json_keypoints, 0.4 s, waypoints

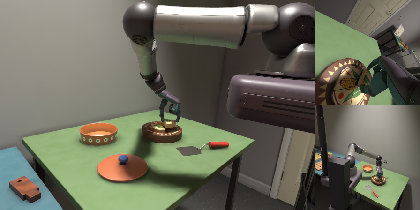R 451 -202 83, -9 14 -99, -77 -64 -2, 33, tips 15 14 124, 15 80 125, 6 45 63, -10 43 56, -22 42 51. Base. Camera 64 567 354, 50 -83 -24, -85 -53 7
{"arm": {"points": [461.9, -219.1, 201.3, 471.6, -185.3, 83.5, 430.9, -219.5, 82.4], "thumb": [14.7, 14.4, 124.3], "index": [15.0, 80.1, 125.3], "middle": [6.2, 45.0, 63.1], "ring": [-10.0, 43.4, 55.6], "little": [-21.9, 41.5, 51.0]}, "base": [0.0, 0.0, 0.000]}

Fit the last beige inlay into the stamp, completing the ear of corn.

{"arm": {"points": [460.4, -220.5, 198.1, 464.9, -189.8, 80.7, 435.8, -214.2, 79.3], "thumb": [16.5, 30.4, 122.3], "index": [16.4, 65.7, 123.4], "middle": [6.3, 45.1, 63.1], "ring": [-10.3, 42.8, 55.8], "little": [-21.3, 40.8, 51.6]}}
